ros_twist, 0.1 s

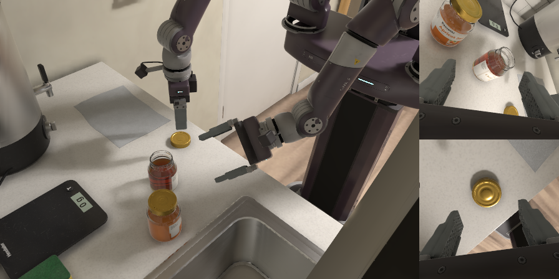R 507 -252 96, -2 0 -100, -60 -80 1, 79. L 581 -56 127, 71 -56 -44, -27 -78 56, 90. Camera 992 323 696, -53 -51 -68, -70 71 2

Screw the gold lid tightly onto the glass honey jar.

right_twist: {linear: {x: 0.019, y: 0.000, z: -0.088}, angular: {x: 0.00, y: 0.00, z: 0.29}}
right_gripper: {position: 0.079}
left_twist: {linear: {x: 0.049, y: -0.066, z: -0.041}, angular: {x: 0.34, y: -1.00, z: -0.99}}
left_gripper: {position: 0.090}
